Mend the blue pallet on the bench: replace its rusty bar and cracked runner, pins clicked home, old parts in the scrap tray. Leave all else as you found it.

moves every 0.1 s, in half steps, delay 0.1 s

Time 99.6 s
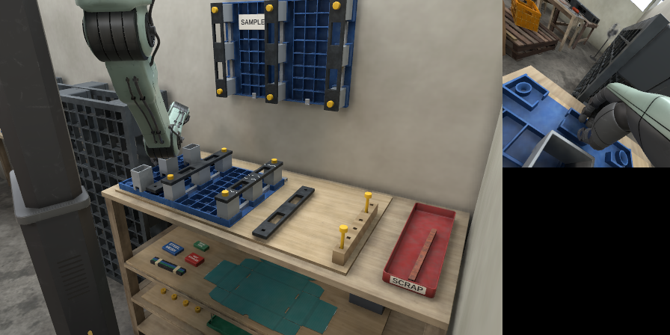C524 R400650600500600500416500555014t519540648i530573650m508573649r487549580e433594501

R500410504500504500500
R510404502498508499500
R529416498496516499500
R546434496497526497500
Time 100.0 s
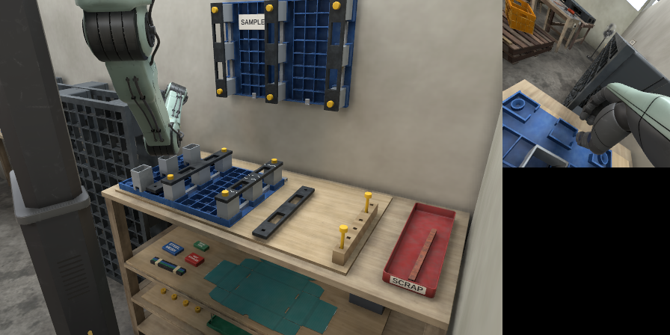C524 R403628600501600500420501560025t519534648i530578650m508578650r487549580e433593503

R563464491495532496500
R573488488493534495500
R575500487493534495500
R574502489494534493500
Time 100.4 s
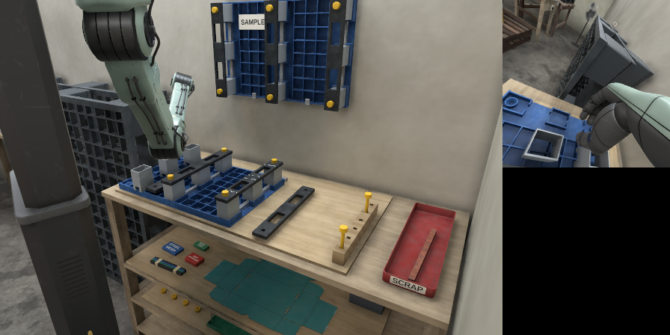C524 R416624598503600496436505577025t519534648i530578650m508578650r487549580e436595501

R574502489494534493500
R573502487493534495500
R575502487492534497500
R574502489492534497500
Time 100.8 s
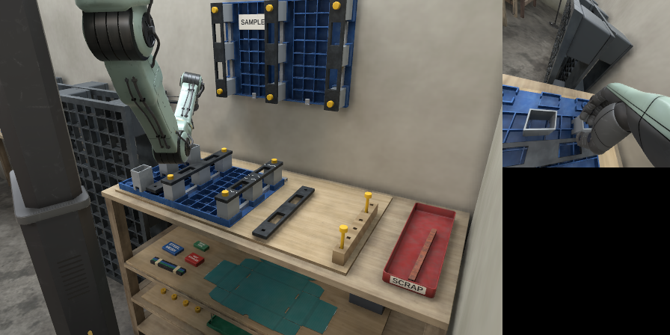C524 R435624595504599489461511592025t519534648i530578650m508578650r487549580e442598496

R575504487492534497500
R575504487493534495500
R574502489494534498500
R577500488494534498500
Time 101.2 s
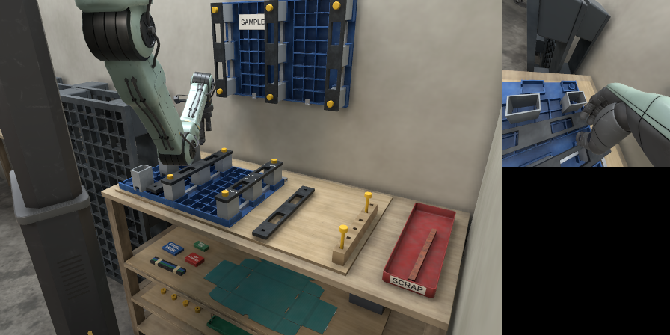C524 R451625592501599484487516598025t519534648i530578650m508578650r487549580e446598495

R577502488492534497500
R575502487492534499500
R575502487494534500500
R577502488494536500500
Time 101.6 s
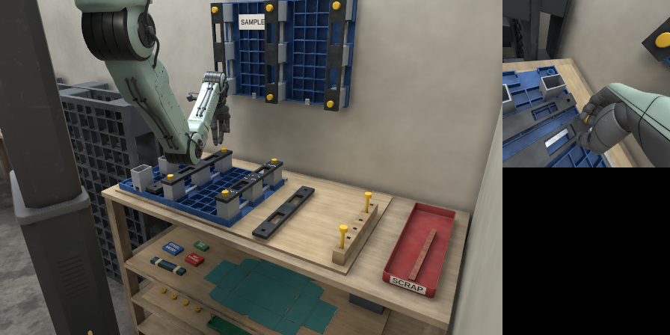C524 R468625589496598479514522597025t519534648i530578650m508578650r487549580e451597495

R576506490493534502500
R579514493493534502500
R581532500494532500500
R579550510494528500500
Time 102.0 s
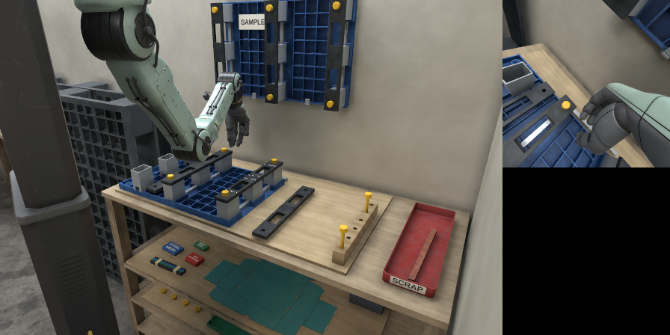C524 R486629587488596475538527588025t519534648i530578650m508578650r487549580e458595497

R569566521496522500500
R558578528498516499500
R542580531500510500500
R531574531503506499500
